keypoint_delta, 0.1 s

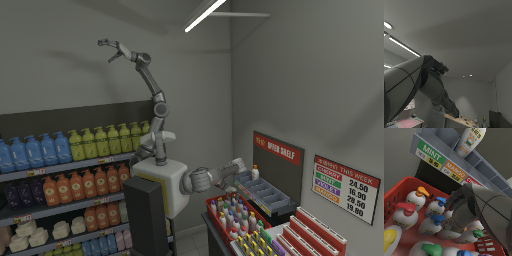R 283 1036 1493, 9 100 1, 99 -9 12, 34, tips 14 25 133, 26 76 135, 7 76 135, -11 43 71. L -512 -187 1269, -98 17 -11, 6 77 64, 104, tips 9 10 133, 25 -112 135, 6 -113 135, -11 -113 131. Base. Camera 1855, -2 25 97, 100 7 0

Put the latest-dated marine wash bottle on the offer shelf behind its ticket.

R500502499495501500504501501t500500500i500500500r500500500 L500500500 B500500500
